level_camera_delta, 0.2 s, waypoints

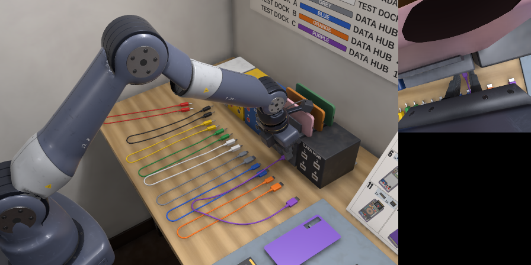R 162 720 719, 25 96 15, 50 0 -87, 22. Camera 771, -6 66 75, 100 9 0

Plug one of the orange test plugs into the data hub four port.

R489482474500500500503
